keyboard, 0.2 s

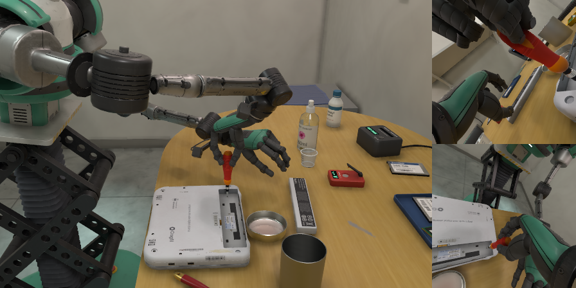R 24 451 849, -1 100 0, -85 0 53, 13, tips 15 32 124, 23 57 124, 6 63 125, -10 43 56, -22 42 51. L 153 504 901, 68 69 -25, -47 67 57, 44, tips 15 -17 124, 23 -76 125, 6 -76 125, -10 -40 66, -22 -39 59. Camera 574, 0 43 90, 100 0 0

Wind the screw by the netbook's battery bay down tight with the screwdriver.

R> a1 w1 e22 x13
